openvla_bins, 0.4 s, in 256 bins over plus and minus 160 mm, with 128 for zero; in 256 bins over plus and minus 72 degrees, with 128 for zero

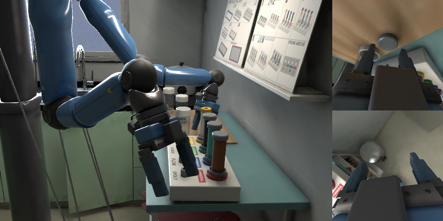R 22 140 611, 35 94 -3, -63 21 -75, 94. L 144 79 1268, -28 96 5, 66 23 -72, 53. Base. Camera 486, 2 -96 -28

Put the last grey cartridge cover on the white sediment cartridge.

128 128 128 128 128 128 255 128 144 134 128 128 128 144 128 128 128
